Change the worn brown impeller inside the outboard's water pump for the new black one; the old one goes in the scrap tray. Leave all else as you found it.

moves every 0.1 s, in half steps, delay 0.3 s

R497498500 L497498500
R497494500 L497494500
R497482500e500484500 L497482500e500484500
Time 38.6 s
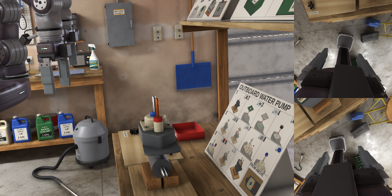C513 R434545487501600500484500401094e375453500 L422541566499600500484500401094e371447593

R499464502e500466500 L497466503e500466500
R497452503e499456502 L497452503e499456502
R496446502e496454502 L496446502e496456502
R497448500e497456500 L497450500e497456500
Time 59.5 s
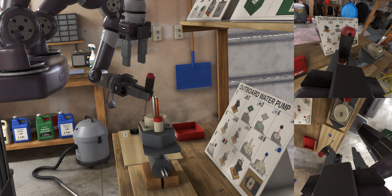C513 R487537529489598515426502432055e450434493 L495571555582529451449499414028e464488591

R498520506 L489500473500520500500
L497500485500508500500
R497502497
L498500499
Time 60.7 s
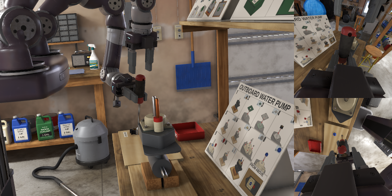C513 R490545541489598517417501444055e456441501 L488570543553527420417500445028e464486594

hold
R496518505 L498498499
R497538510502502501500
R496550512
R493552512503500500500
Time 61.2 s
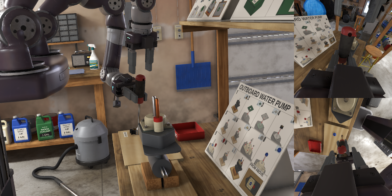C513 R490545541489598517417501444055e456441501 L488570543553527420417500445028e464486593

R491552511
R491546508
R492534504
R494522501
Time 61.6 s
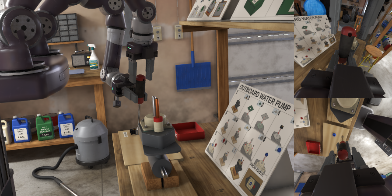C513 R489555544488598518416500445055e460446505 L488570543553527420417500445028e464486593

R496512499
hold
hold
R498498496500500500460
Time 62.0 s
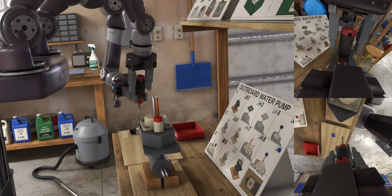C513 R488563545488598518417501445055e462451508 L488570543553527420417500445028e464486593

R498498496500500500460
R498498499500500500460
R497498497500500500490
R497498497500500500490
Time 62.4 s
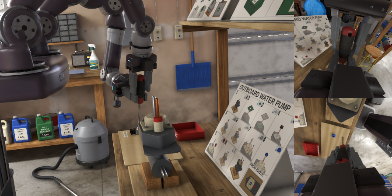C513 R488563545489598518417501445034e462451508 L488570543553527420416500445028e464486593

R497498497500500500490
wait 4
L498498499502500501527
hold
hold
hold
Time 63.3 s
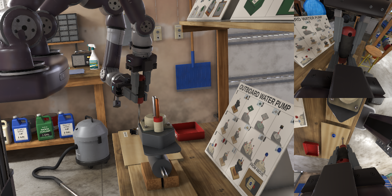C513 R488563545489598518417501445033e462451508 L488570543553527419416500445028e464487593

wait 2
L486494514
R498494496 L476488532500498500500
R498476493500506503500 L475482547500488500500
R497452487502512504500 L485482550498474499500
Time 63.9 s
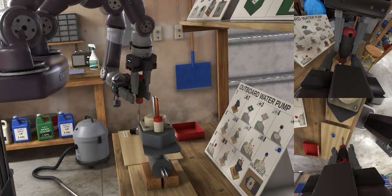C513 R488563545489598518417501445033e462452509 L488570543553527420416500445055e464486593

R498428480501520506500 L506486541498456499500
R500410472499528507500 L526490531500440500500
R499404460495536506500 L533494526507434508500
R498406449491542505500 L529498528509434518500
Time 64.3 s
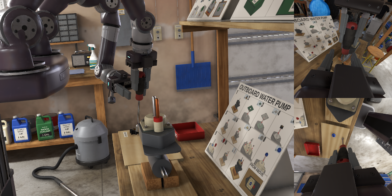C513 R488559544488597519414500448033e461448506 L485567552560527425422500438055e458484602

R496416438485550503500 L524500530511438527500
R497428428480558499500 L520500532514442534500
R496450419477558494500 L518500532512446543500
R498468416475556493500 L515500533508450548500
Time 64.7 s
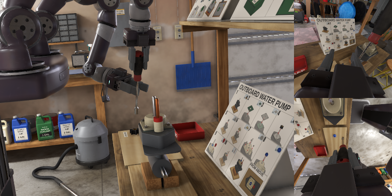C513 R488540537489597520404495471033e452437496 L491566559584534458456498410055e460482592

R498484429479544494500 L515500533504462555500
R500494449484532495500 L512500533501474565500
R499498473491516495500 L508500532497482570500
R498498493497506497500 L502496530497488570464
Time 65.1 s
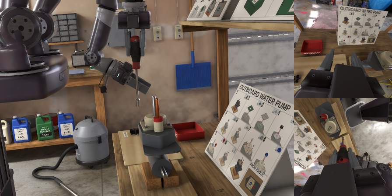C513 R488529521497600508401496513033e442429488 L495567566580560494493499400055e462465571

L496494530496490572500
L491490526496490569500
L491488521493490559500
L491490518495492545500
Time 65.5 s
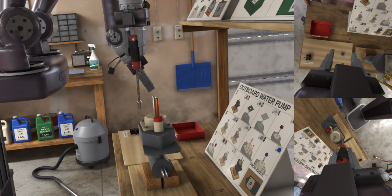C513 R488528514501600501404500527033e440428486 L497568573544590503508499400053e456448570

L494496508497498526500
L496498502500500510500
hold
hold
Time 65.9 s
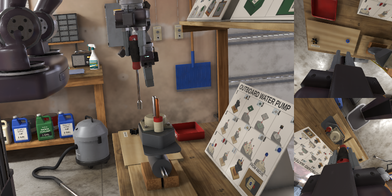C513 R488528514501600501404500528033e440428486 L496566577504600500514499401019e459448573

hold
hold
hold
hold
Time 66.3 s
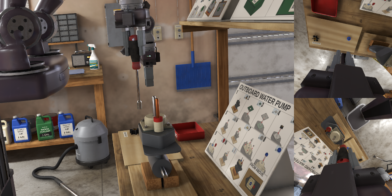C513 R488528514501600501404500527033e440428486 L495566578500600500514500401019e460449573

hold
hold
R506518505497490500500
R511536512497480500500
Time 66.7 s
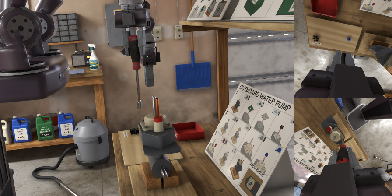C513 R488528514501600501404500527033e440428486 L496566578500600500514500401019e460449573

R510536510
R505520504
R498510499
R495504496
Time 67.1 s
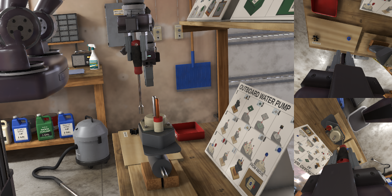C513 R490533515500600500402500519033e444430488 L495566578500600500515500401019e460449573

R494500498500498500500
hold
hold
hold
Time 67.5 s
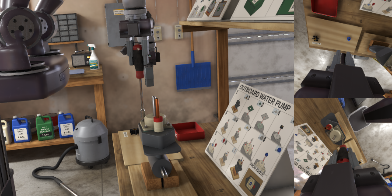C513 R490536515500600500402500519033e446431490 L495566578500600500515500401019e460449573

hold
R497500497
R497502497
R497506497
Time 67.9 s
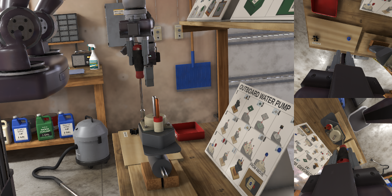C513 R490536516500600500402500518033e446432490 L496566578500600500515500401019e460449573

R498508499
R498510499
R498510499
R498498499
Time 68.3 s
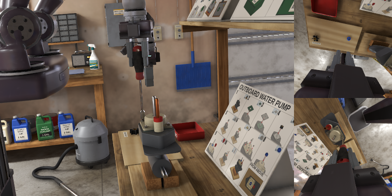C513 R490537515500600500402500518033e446432490 L495566578500600500515500401019e460449573

hold
R498498499
hold
hold
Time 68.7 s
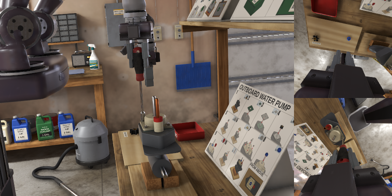C513 R490538515500600500402500518033e447432490 L495566578500600500515500401019e460449573

R496498499
hold
R497496500500506500500
R499492502500516500500
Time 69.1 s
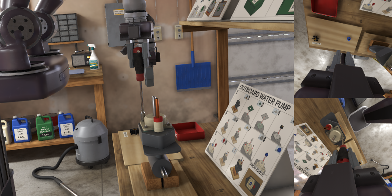C513 R490538515500600500402500518033e447432490 L495566578500600500515500401019e460449573

R500492500500540500500
R498494499500564500500
R497498497500554500500
R498498499500524497500
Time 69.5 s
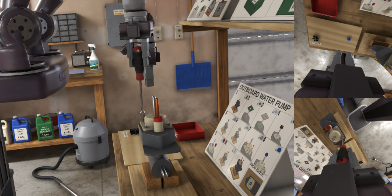C513 R490537516500600500404500527033e447432490 L496566578500600500515500401019e460449573

hold
R497498500500500500500
R496498499
hold
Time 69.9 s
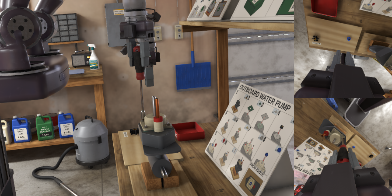C513 R491537516501600500416501554033e446432490 L495566578500600500515500401019e460449573

hold
R498500499
R497502497
R496504499
R497504500
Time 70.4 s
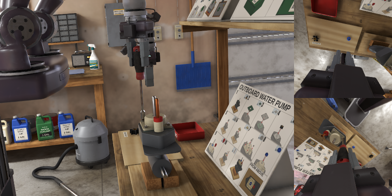C513 R490537516500600500416500554033e446432490 L495566578500600500515500401019e460449573

R498504499
R498504499
hold
hold
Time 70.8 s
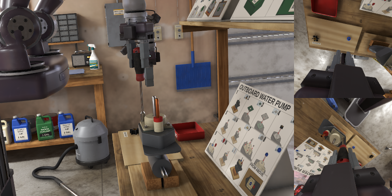C513 R490538516500600499416500554033e447432490 L495566578500600500515500401019e460449573

hold
R497500497501452498500
R498500499501404498500
R497500500500384500500
R499500502500382500500
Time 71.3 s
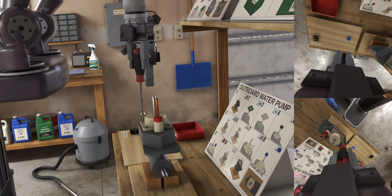C513 R490539516500600500416500554033e447433491 L495566578500600500515500401019e460449573

R498500499502382501500
R498500499502382501500
R497500500502384501500
R497500500502382501500
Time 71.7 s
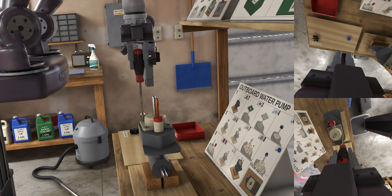C513 R490539516501600499402501480033e447433491 L495566578500600500515500401019e460449573

R497500500502382501500
R497500500502384501500
R497500500502384501500
R497500500502384501500
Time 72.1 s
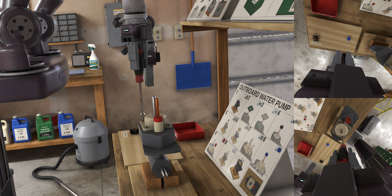C513 R490539516500600500451500413033e447433491 L495566578500600500515500401019e460449573

R497500500502382501500
R497500500502380501500
R497500500502382501500
R497500500502384501500
